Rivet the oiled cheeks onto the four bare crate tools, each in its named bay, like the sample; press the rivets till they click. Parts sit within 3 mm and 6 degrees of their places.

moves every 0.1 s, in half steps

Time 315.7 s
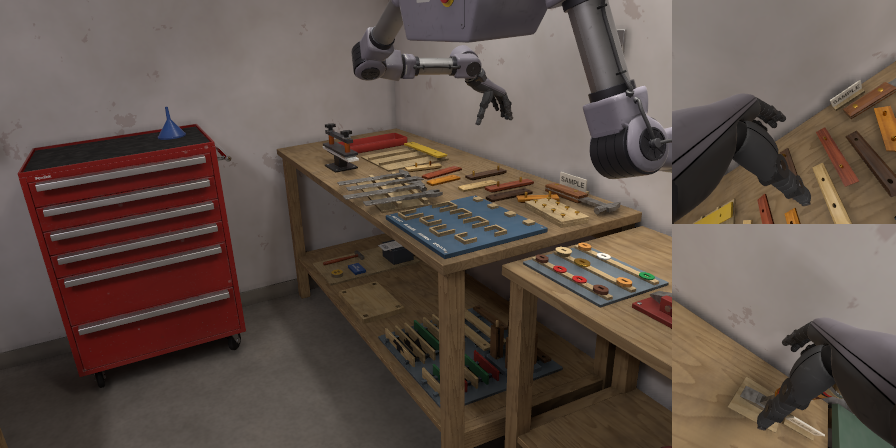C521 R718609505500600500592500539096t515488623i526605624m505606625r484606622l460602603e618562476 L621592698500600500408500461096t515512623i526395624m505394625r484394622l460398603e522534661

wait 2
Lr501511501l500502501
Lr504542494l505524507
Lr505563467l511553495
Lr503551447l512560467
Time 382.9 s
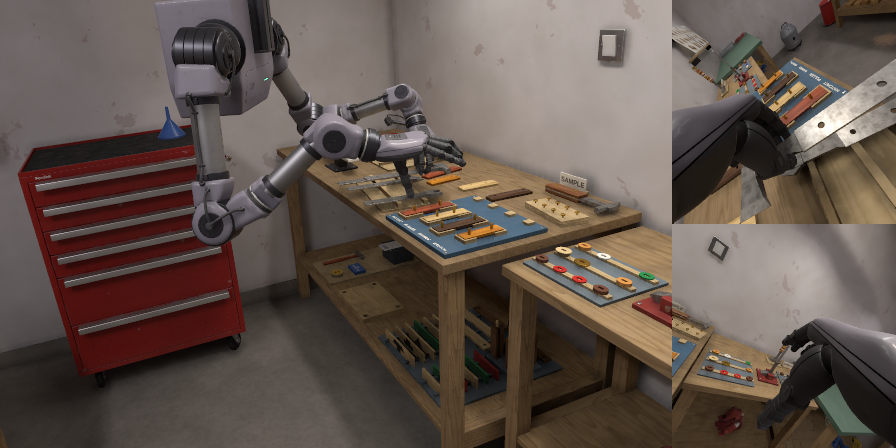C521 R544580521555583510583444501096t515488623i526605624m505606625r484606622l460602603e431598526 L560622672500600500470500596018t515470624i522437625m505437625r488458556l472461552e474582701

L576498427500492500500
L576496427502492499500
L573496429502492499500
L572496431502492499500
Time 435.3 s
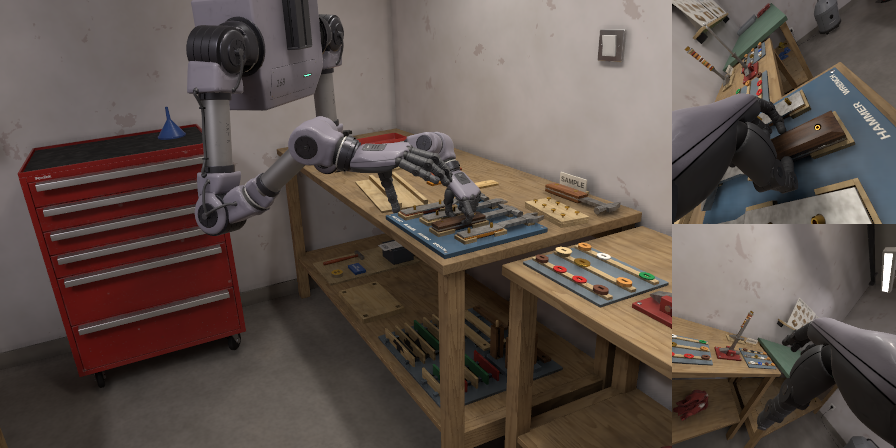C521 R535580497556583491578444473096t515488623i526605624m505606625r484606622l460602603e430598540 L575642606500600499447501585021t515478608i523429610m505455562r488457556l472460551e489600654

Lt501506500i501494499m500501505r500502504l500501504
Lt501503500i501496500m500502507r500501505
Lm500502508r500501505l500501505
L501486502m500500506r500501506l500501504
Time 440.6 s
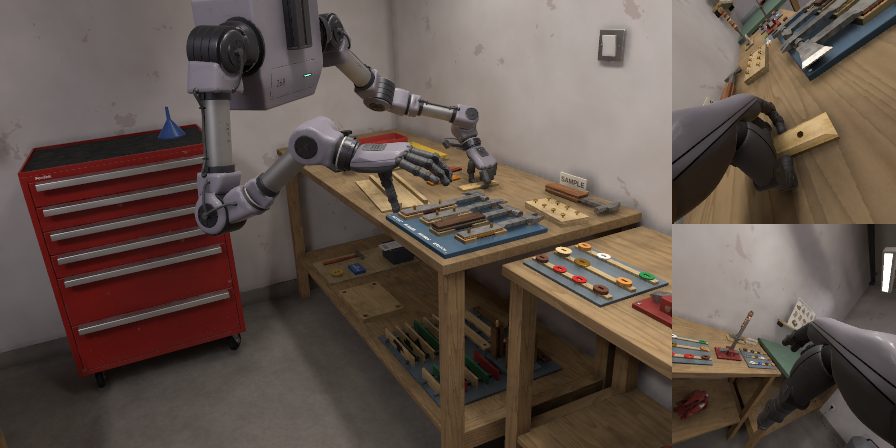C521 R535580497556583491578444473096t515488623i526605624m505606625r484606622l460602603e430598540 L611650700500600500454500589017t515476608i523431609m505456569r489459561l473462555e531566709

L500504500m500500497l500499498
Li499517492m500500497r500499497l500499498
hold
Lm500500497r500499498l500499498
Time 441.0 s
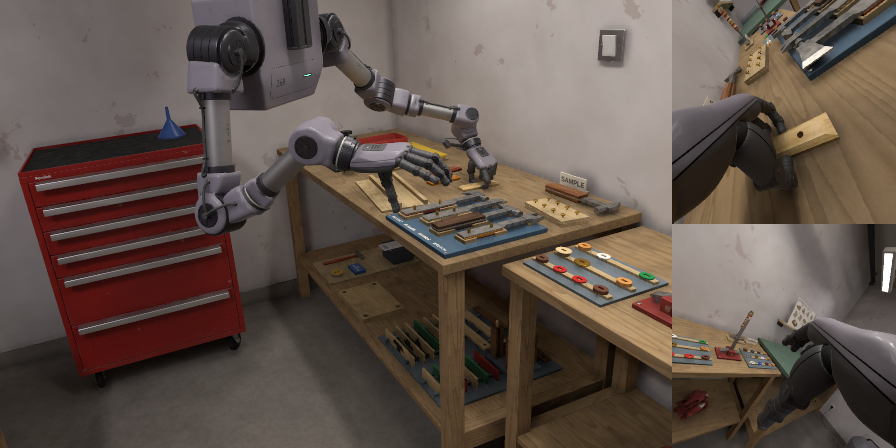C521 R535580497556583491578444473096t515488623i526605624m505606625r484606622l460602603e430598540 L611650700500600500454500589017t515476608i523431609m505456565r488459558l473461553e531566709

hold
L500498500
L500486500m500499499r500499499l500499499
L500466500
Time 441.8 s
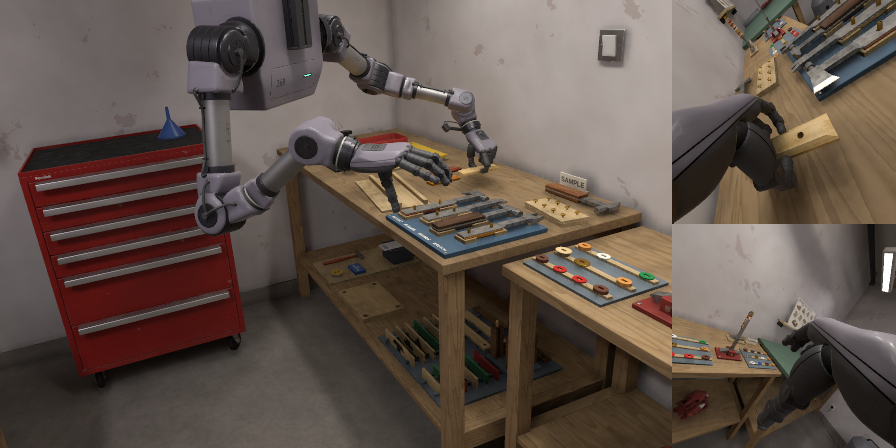C521 R535580497556583491578444473096t515488623i526605624m505606625r484606622l460602603e430598540 L609633697500600501454499589018t515476608i523431609m505455563r488457556l472460551e527552723

L462444423
L454472407498498501500
L450490398
L453498399
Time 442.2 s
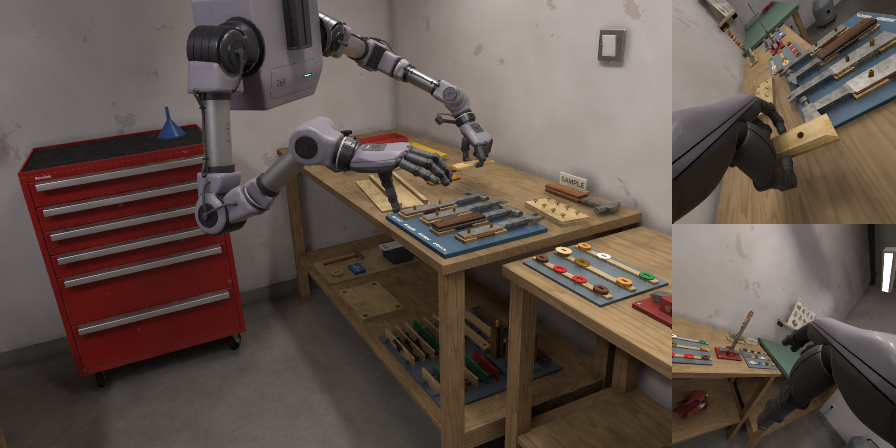C521 R535580497556583491578444473096t515488623i526605624m505606625r484606622l460602603e430598540 L601625679500600501452499588018t515476608i523431609m505455563r488457556l472460551e526536729

L453500400
L453500400498498501500t504483493
L453500400
L454500402499498498500
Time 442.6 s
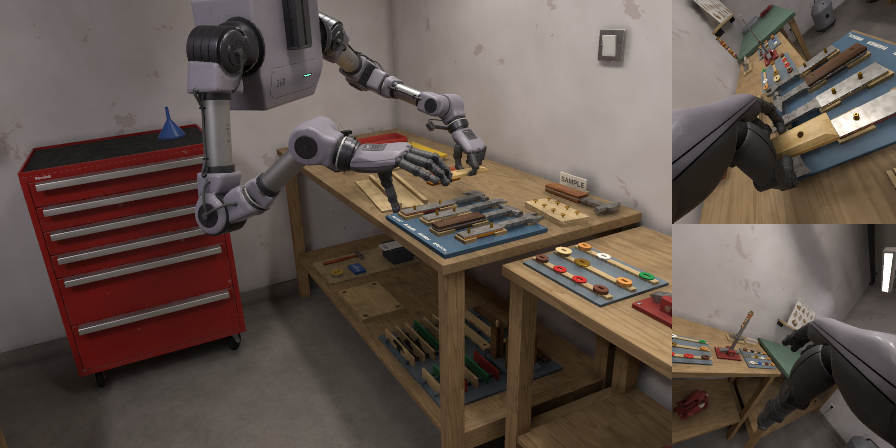C521 R535580497556583491578444473096t515488623i526605624m505606625r484606622l460602603e430598540 L590625658499600500452500588018t515476608i523431609m505455563r488457556l472460551e517555726

L454500402499498498500
L453500400
L456500401500498500500
L455500404
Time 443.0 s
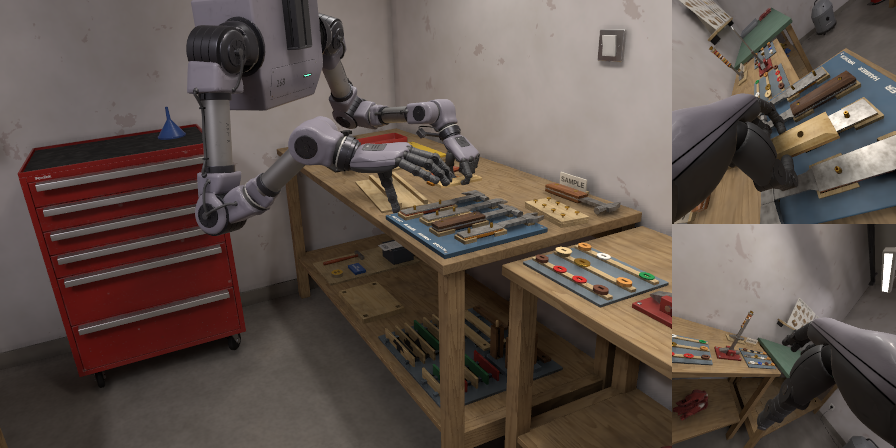C521 R535580497556583490578444473096t515488623i526605624m505606625r484606622l460602603e430598540 L581625638500600500450500587018t516476608i523431609m505455563r488457556l472460551e504581706

L463500420
L474500444
L487500473
L496500491
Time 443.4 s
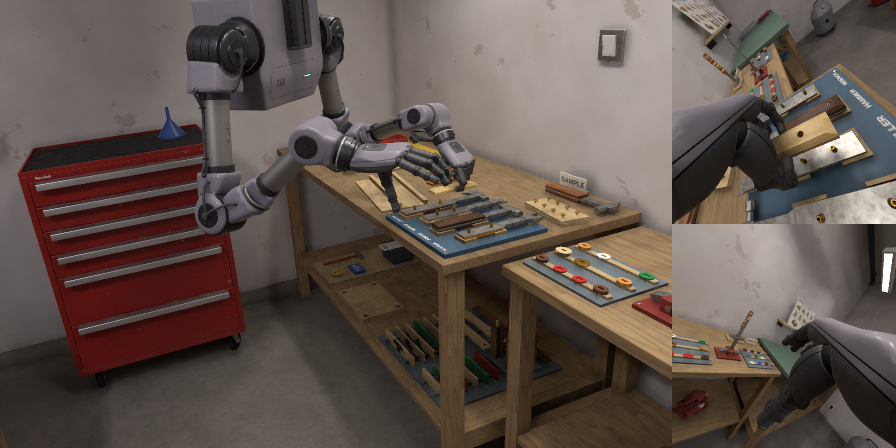C521 R535580496556583490578444473096t515488623i526605624m505606625r484606622l460602603e430598540 L575625625500600500450500587018t516476608i523431609m505455563r488457556l472460551e496594686

hold
hold
hold
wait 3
L493514499500498500500
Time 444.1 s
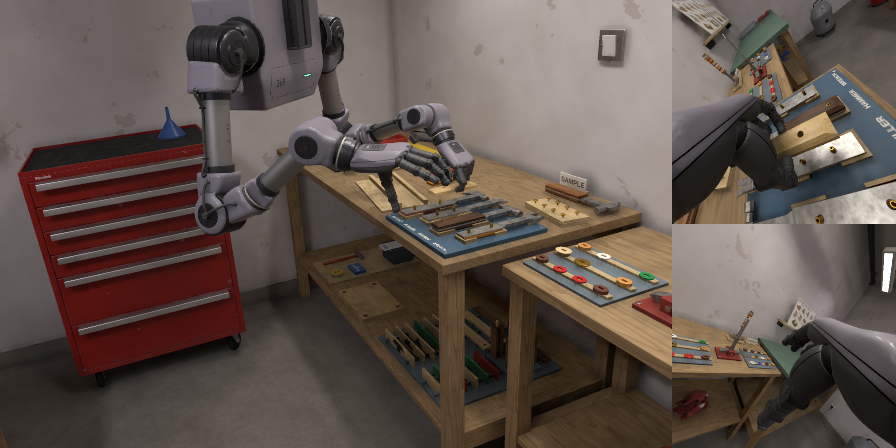C521 R535580497556583491578444473096t515488623i526605624m505606625r484606622l460602603e430598540 L575625625500600500450500587018t516476608i523431609m505455563r488457556l472460551e496594685

L484528499
L477540498
L479544499500498500500
L484542499
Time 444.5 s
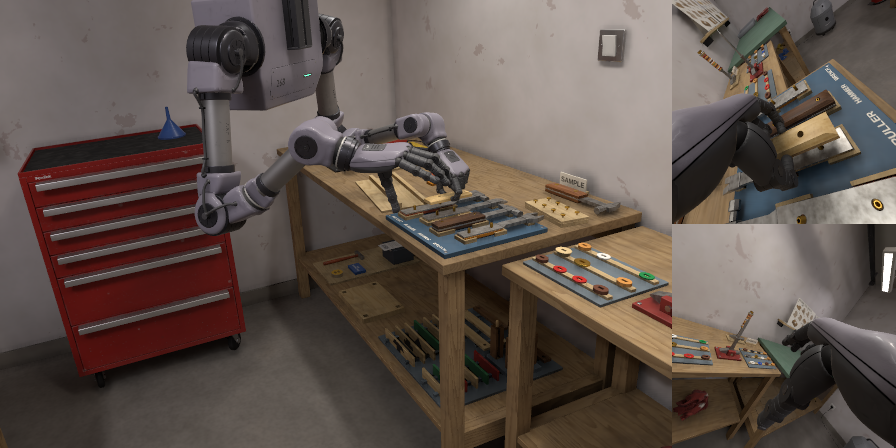C521 R535580497556583491578444473096t515488623i526605624m505606625r484606622l460602603e430598540 L571633625500600500449500586018t516476608i523431609m505455563r488457556l472460551e489595682

L488532499
L494524501
L498518501
L500514500
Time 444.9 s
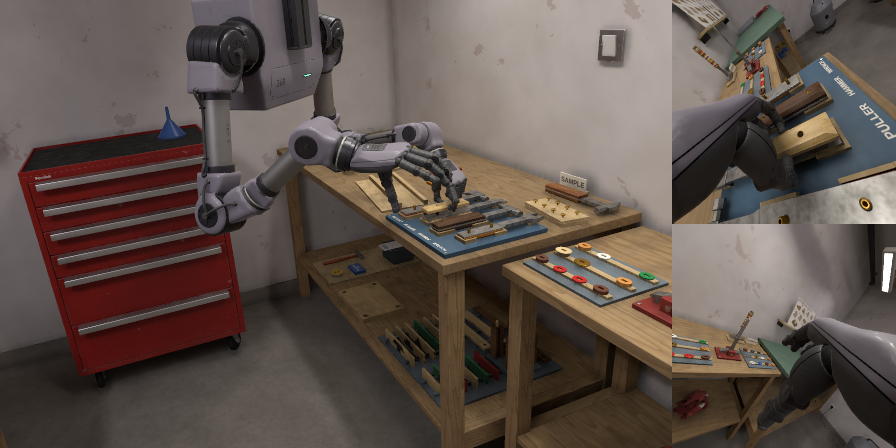C521 R535580497556583491578444473096t515488623i526605624m505606625r484606622l460602603e430598540 L569638625500600500449500586018t516476608i523431609m505455563r488457556l472460551e486596681

L502514499
L502516499
L500516500
hold
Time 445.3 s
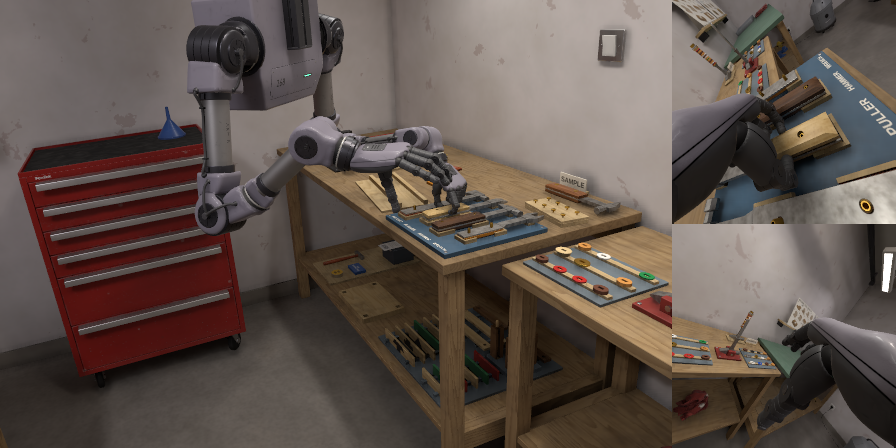C521 R535580497556583491578444473096t515488623i526605624m505606625r484606622l460602603e430598540 L570642625500600500449500586018t516476608i523431609m505455563r488457556l472460551e486596680

L500504500
hold
L500500500
Lt502487496i499514494
Lt501496499i500505498
Lt500501500i500500501
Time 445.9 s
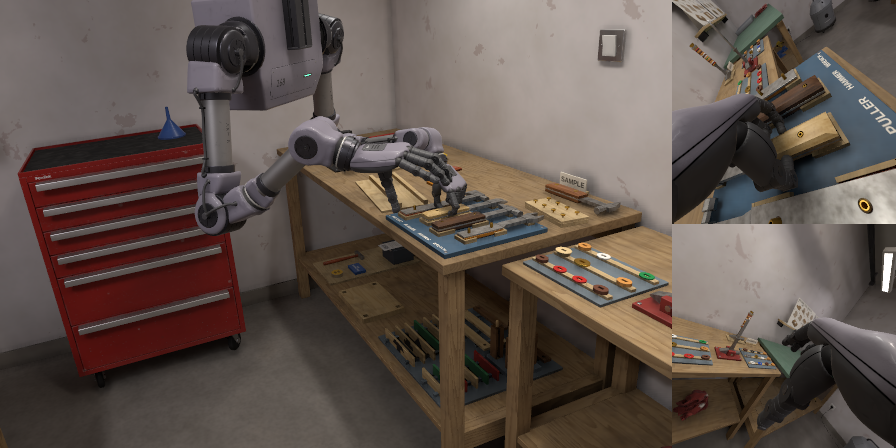C521 R535580497556583491578444473096t515488623i526605624m505606625r484606622l460602603e430598540 L570642625500600500449500586018t516477608i523431609m505455563r488457556l472460551e485596680

Li500499500
Lt500501500i500499500
Lt500501500i500499500
Lt500504501i500497500
Lt500506501i500494500m500501503r500501503l500501502
Lt500505500m500501507r500502506l500501504
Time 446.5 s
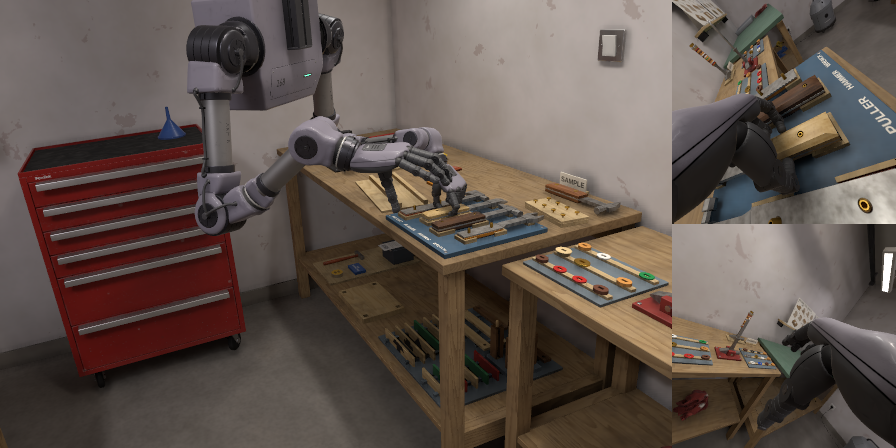C521 R535580497556583491578444473096t515488623i526605624m505606625r484606622l460602603e430598540 L570642625500600500449500586025t515481609i523427610m505456563r488458556l472460551e486596680

Lt500502499i500498500m500502507r500503507l500501505
L500498500m500500506r500501506l500501505
L500482500t500499500m500500505r500500504l500501504
L500462500r500500503l500501503
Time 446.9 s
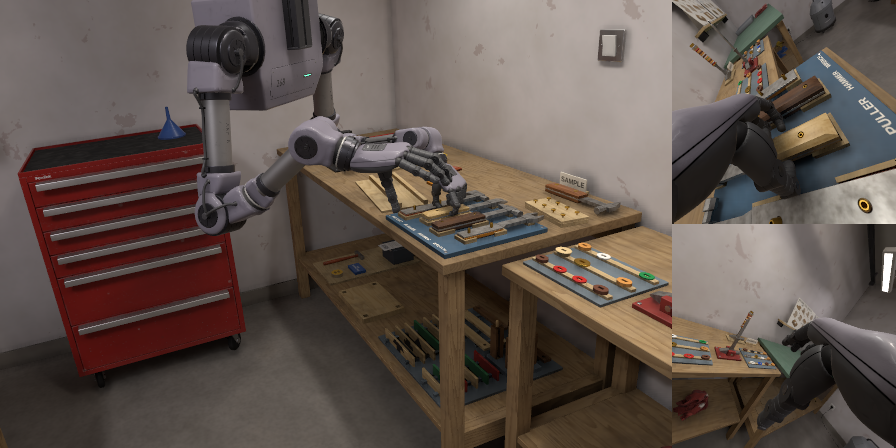C521 R535580497556583491578444473096t515488623i526605624m505606625r484606622l460602603e430598540 L570641625500600500449500586028t515483608i524425610m505457572r489460564l473462557e486596680

L500456500l500501502
L502460499
L500476500
L500492500
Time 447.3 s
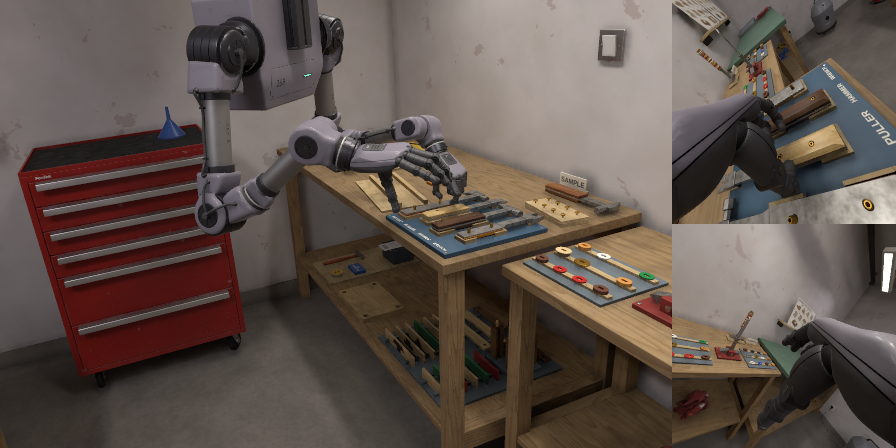C521 R535580497556583491578444473096t515488623i526605624m505606625r484606622l460602603e430598540 L570633625500600500449500586027t515483609i524425610m505457574r489460566l473463559e487596682

hold
hold
B499501501
B494506511
B485514529
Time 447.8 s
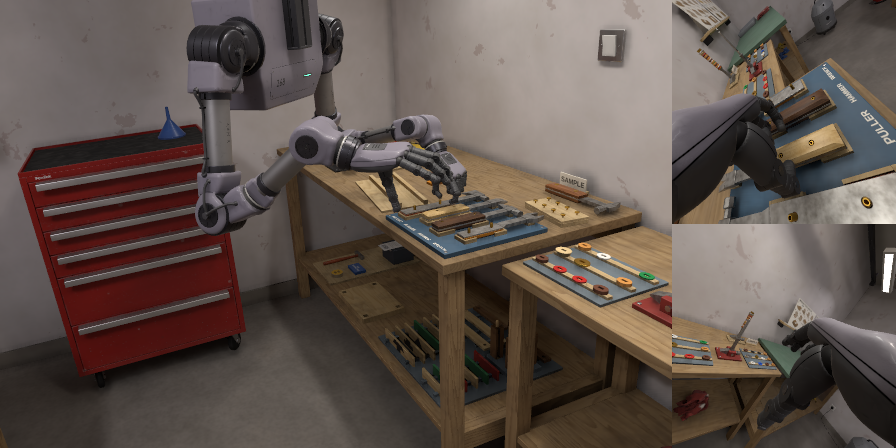C521 R536580498556583491579444474096t515488623i526605624m505606625r484606622l460602603e430598541 L569633626500600500448500585027t515483609i524425610m505457574r489460566l473463559e486596683

B476523546
B470527555
B472526551
L499500498 B480519537
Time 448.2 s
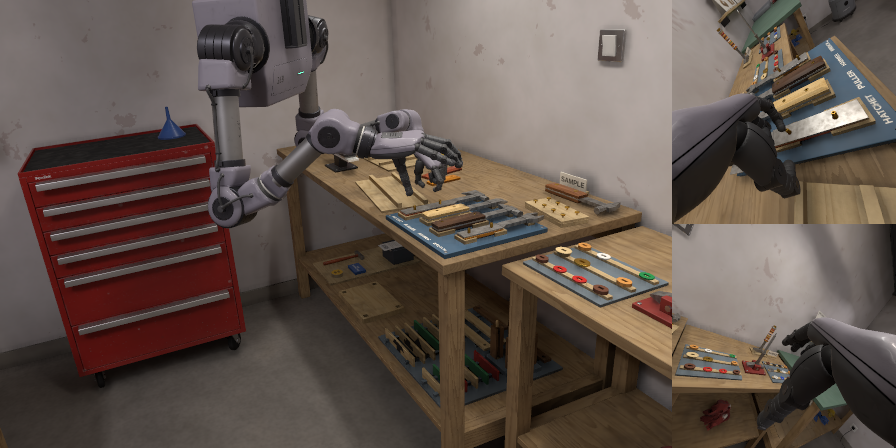C521 R545580525556583499582444485096t515488623i526605624m505606625r484606622l460602603e435598552 L560633657500600500436500577027t515483609i524425610m505457574r489460566l473463559e471595701

B491509517
hold
hold
hold
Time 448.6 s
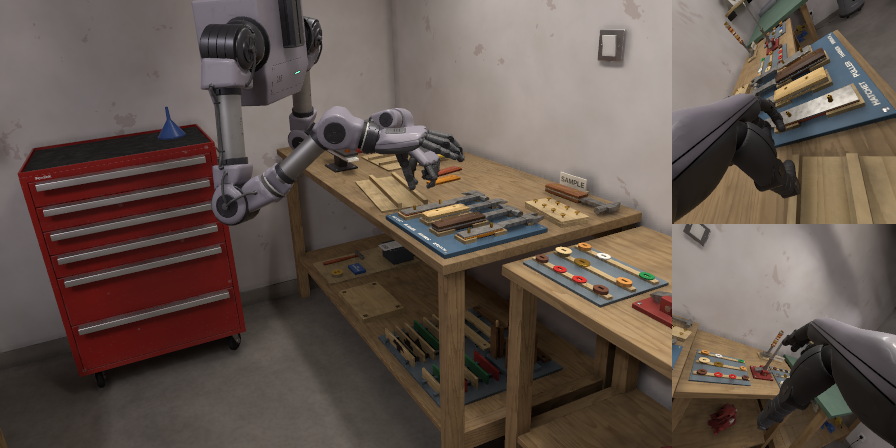C521 R547580530556583500582444487096t515488623i526605624m505606625r484606622l460602603e435598555 L558633662500600500434501575027t515483609i523425610m505457574r489460566l473463559e467595704

hold
hold
hold
L508500523
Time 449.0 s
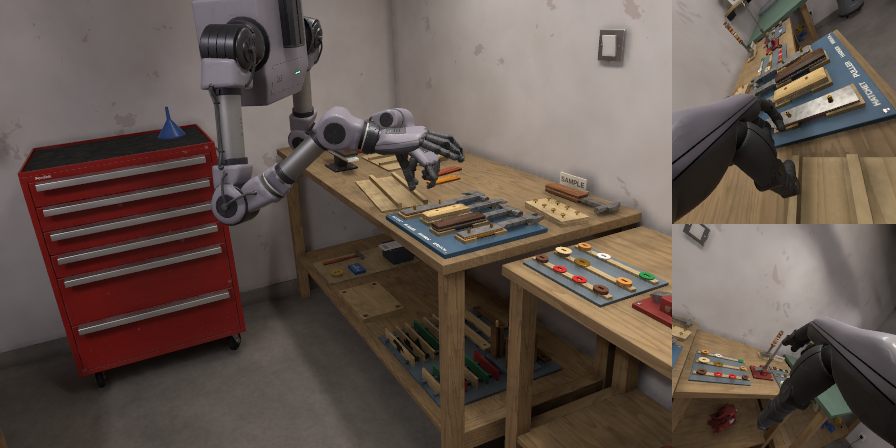C521 R546580530556583501582444487096t515488623i526605624m505606625r484606622l460602603e435598554 L558633663500600500434500575027t515483609i523425610m505457574r489460566l473463559e467595704

L517500551
L527500580
L533500595
L535500598
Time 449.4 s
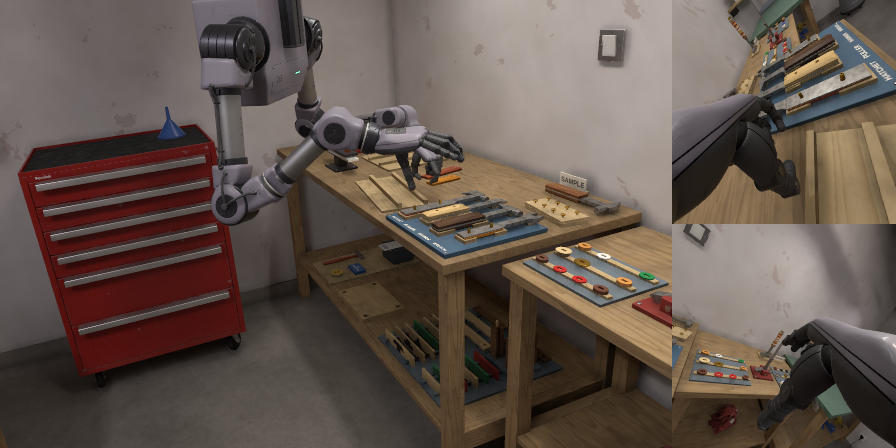C521 R546580530556583501582444487096t515488623i526605624m505606625r484606622l460602603e435598554 L563633677500600500434500575027t515483609i523425610m505457574r489460566l473463559e473585726

L534498601
L535500603
L537500602
L537500602
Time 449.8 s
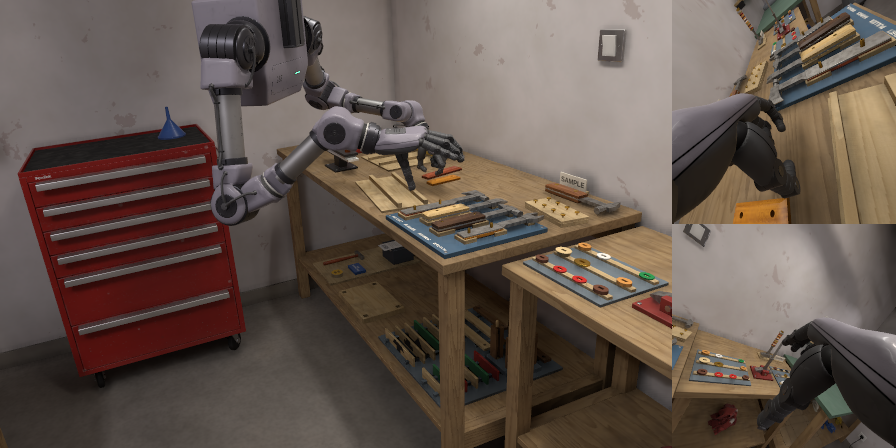C521 R546580530556583501582444487096t515488623i526605624m505606625r484606622l460602603e435598554 L571633699500600500434500575027t515483609i523425610m505457574r489460566l473463559e483564747

L533500599
L535500603
L536500600
L535500598
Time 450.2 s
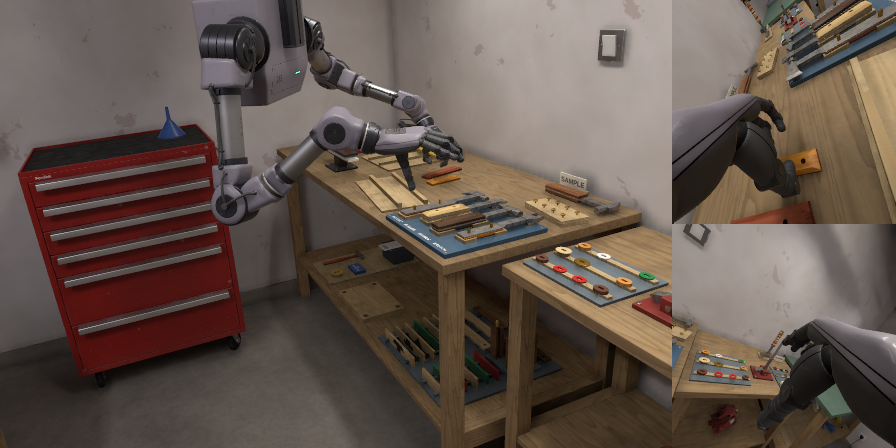C521 R546580530556583501582444487096t515488623i526605624m505606625r484606622l460602603e435598554 L578633720500600500434500575027t515483609i523425610m505457574r489460566l473463559e492551754

L533502599
L535504603
L533510595
L524520570
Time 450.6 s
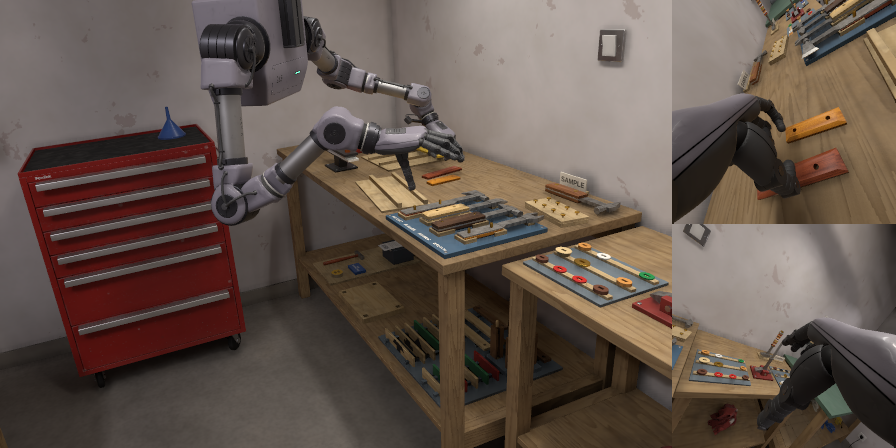C521 R547580530556583501582444487096t515488623i526605624m505606625r484606622l460602603e435598554 L586634741500600499434501575027t515483609i523425610m505457574r489460566l473463559e498553751

L514526544
L508520521
L503508507503500501500
hold
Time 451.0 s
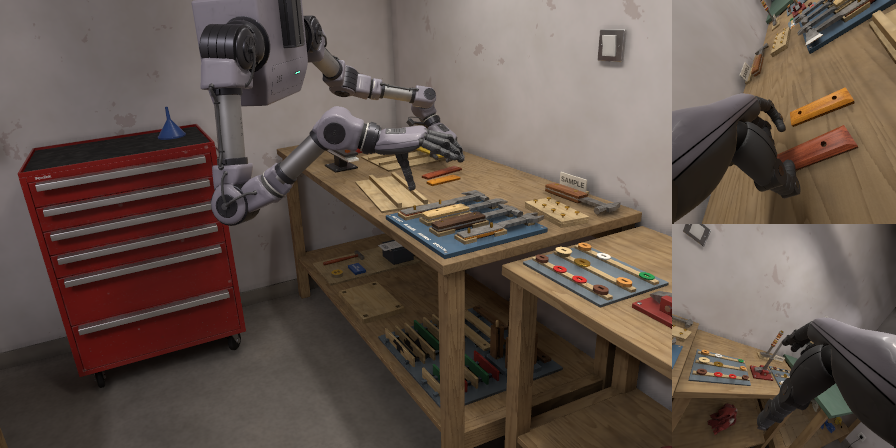C521 R546580530556583501582444487096t515488623i526605624m505606625r484606622l460602603e435598554 L588637747500600500434500575027t515483609i523425610m505457574r489460566l473463559e502558746

hold
hold
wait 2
L499500498
hold
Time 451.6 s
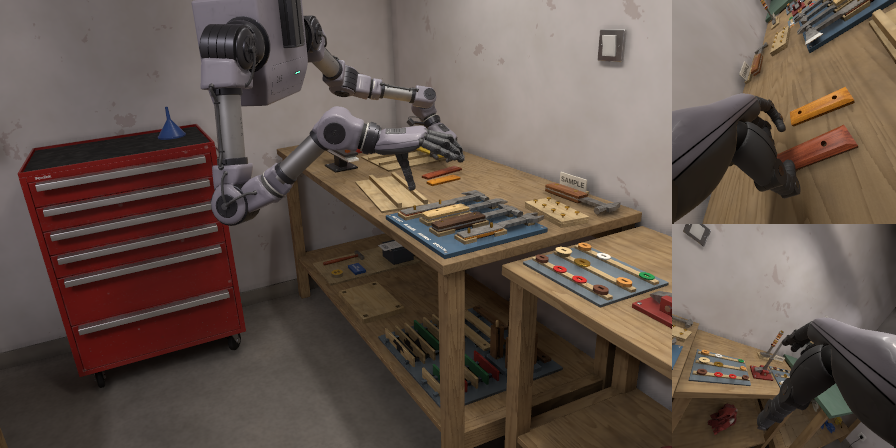C521 R546580530556583501582444487096t515488623i526605624m505606625r484606622l460602603e435598554 L588637746500600500434500575027t515483609i523425610m505457574r489460566l473463559e502558746

hold
hold
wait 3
L499520503
L499542503
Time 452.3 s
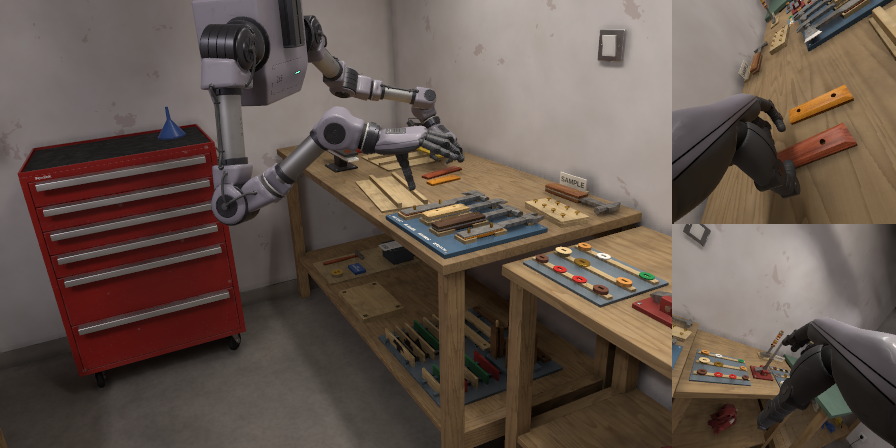C521 R547580530556583501582444487096t515488623i526605624m505606625r484606622l460602603e435598554 L587640747500600500434500575027t515483609i523425610m505457574r489460566l473463559e503559746

L499554498
L500548500
L501538502
L500526500
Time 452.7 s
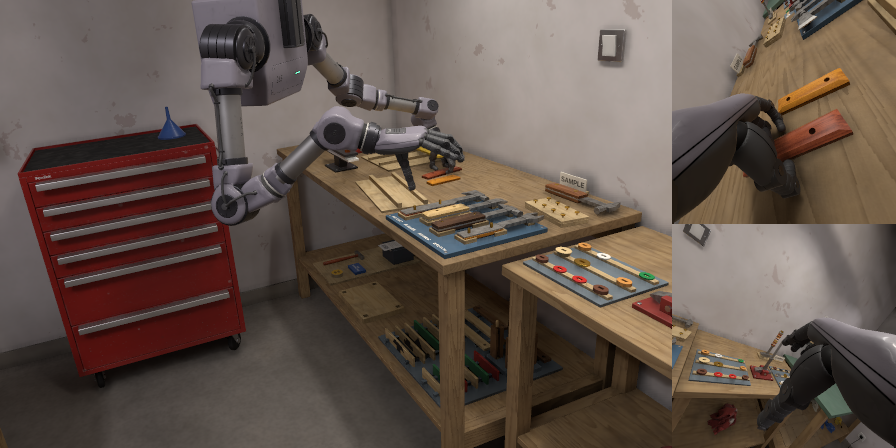C521 R546580530556583501582444487096t515488623i526605624m505606625r484606622l460602603e435598554 L587649747500600500434500575027t515483609i523425610m505457574r489460566l473463559e507566739

L499514498
hold
hold
Lt500495500i500503500
Lt500494500i499507500
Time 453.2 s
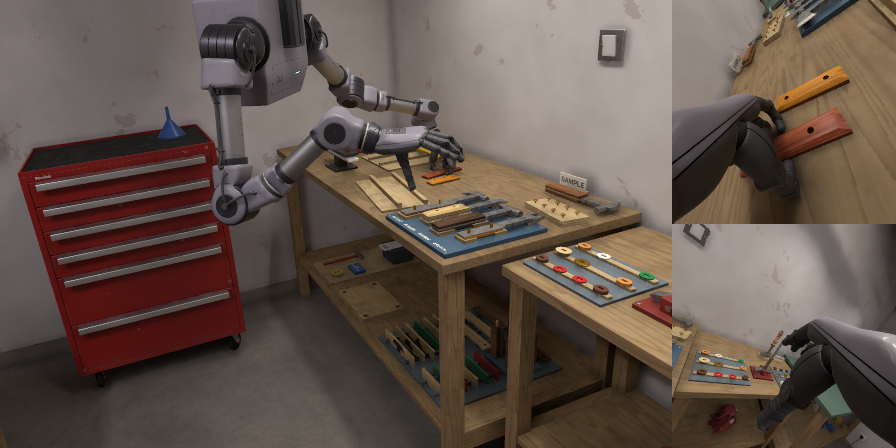C521 R547580530556583501582444487096t515488623i526605624m505606625r484606622l460602603e435598554 L588650746500600500434500575026t515482608i523425609m505457574r489460566l473463559e508566737

L498502501i499510500
Lt500497500i499505500
Lt500499500
Lt501492498i500507497m500500498r500499498l500500498
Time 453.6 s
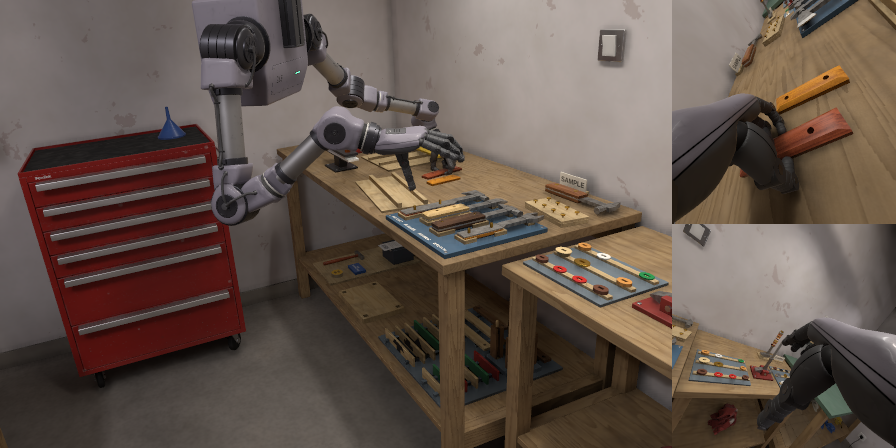C521 R547580530556583501582444487096t515488623i526605624m505606625r484606622l460602603e435598554 L588650746500600500434500575019t515479608i523431610m505457574r489460566l473463559e508566737

Lt502485495i499514493m500500497r500500497
Lt502483494i499516492m500500497l500500497
L500500500t502482494i499518492m500500497r500500497
Lm500500497r500500497l500500498
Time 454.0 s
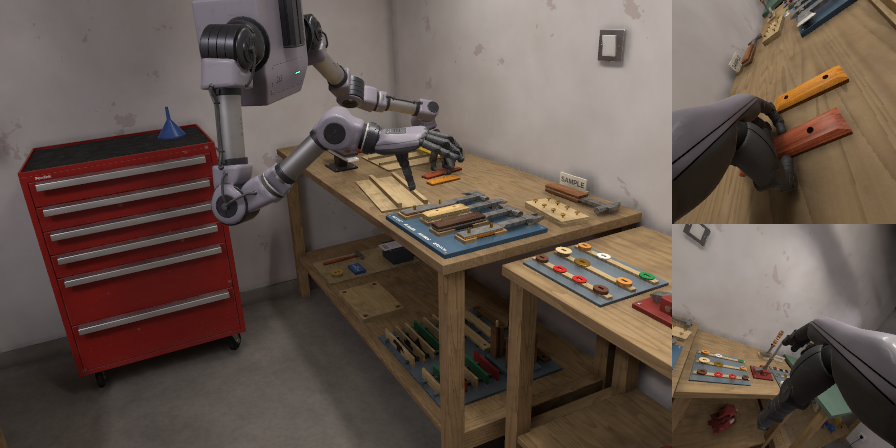C521 R547580530556583501582444487096t515488623i526605624m505606625r484606622l460602603e435598554 L587650747500600500434500575017t515477608i523432609m505457570r489460563l473463556e508566737

Lm500500497l500500498
Lm500500497r500500497l500500498
hold
L500492500m500500497r500499497l500499498
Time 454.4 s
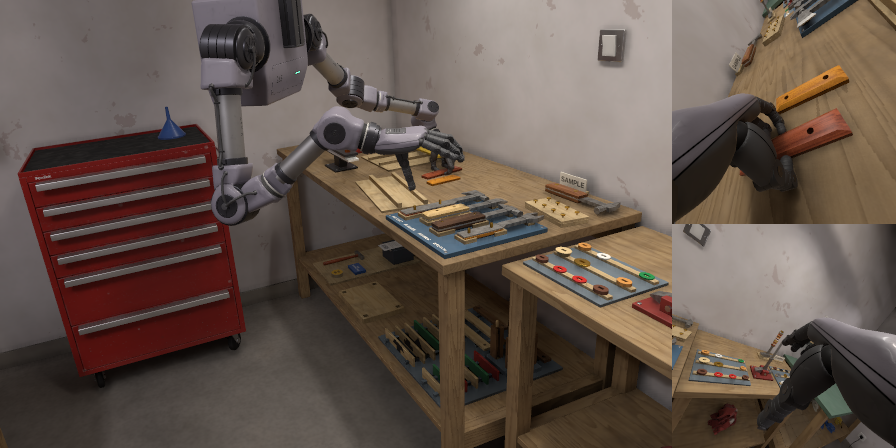C521 R546580530556583501582444487096t515488623i526605624m505606625r484606622l460602603e435598554 L587650747500600500434500575017t515476608i523432610m505457567r489460559l473463554e507566737

L500474500
L502448499
L499420494500502500500m500499498r500499499l500499499
L496406478500504500500
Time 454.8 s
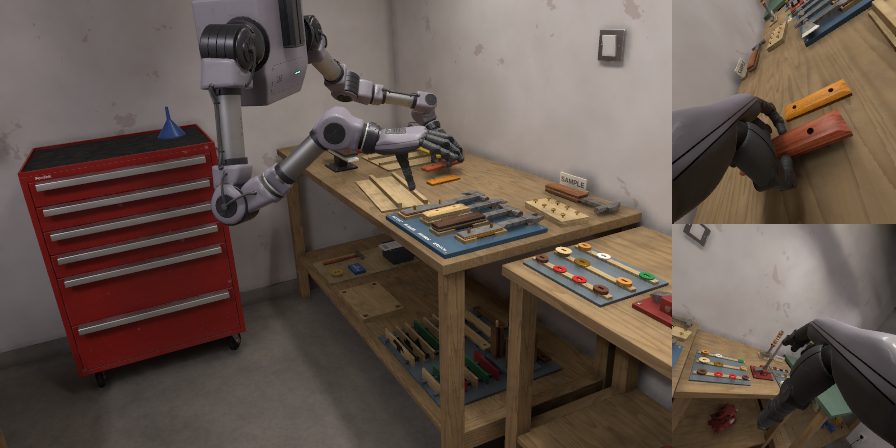C521 R546580530556583501582444487096t515488623i526605624m505606625r484606622l460602603e435598554 L587640746500600501435500576017t514476608i523432610m505457564r488459557l473461552e503560745

L491412453500504500500
L488434426498504501500m500499499r500499499l500499499
L482460405498506501500
L480482397497506499500
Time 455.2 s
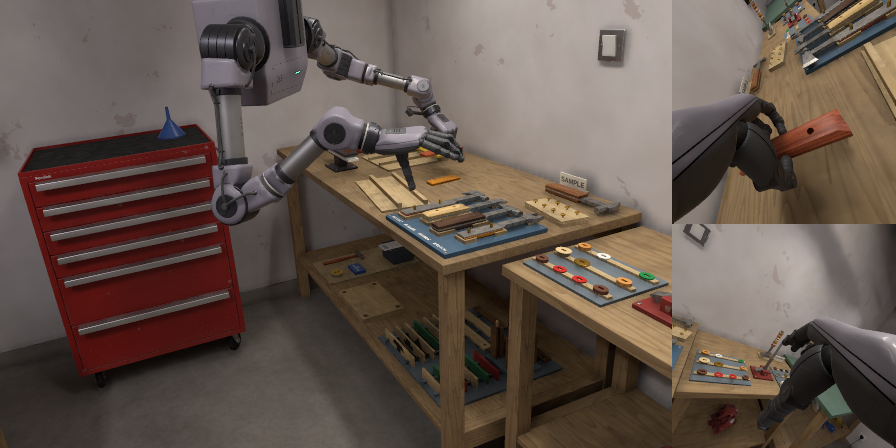C521 R547580530556583501582444487096t515488623i526605624m505606625r484606622l460602603e435598554 L585626732500600501437499578018t514476609i523432610m505455562r488457556l472460551e498544755

L480494392497506499500
L480498390498506501500
L481500388
L482500391499504498500
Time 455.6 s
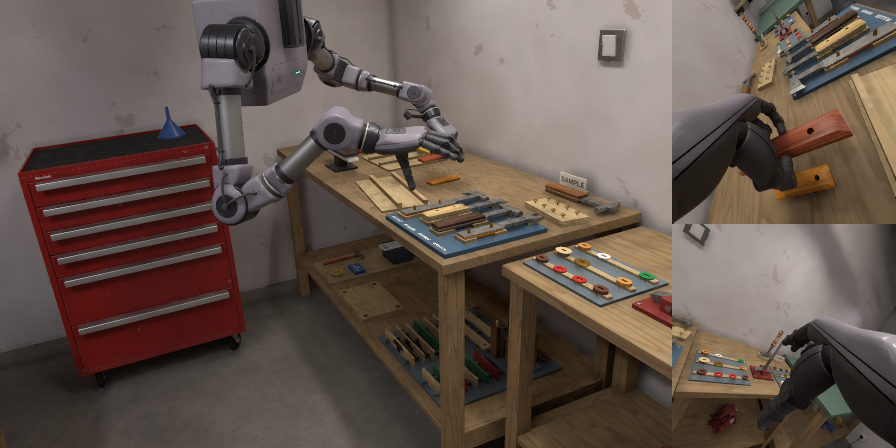C521 R546580530556583501582444487096t515488623i526605624m505606625r484606622l460602603e435598554 L580625710499600500440499580018t514476609i523432610m505455562r488457556l472460551e494552752

L482500391499506498500
L481500394498506501500
L480500390498506501500
L480500390500506500500
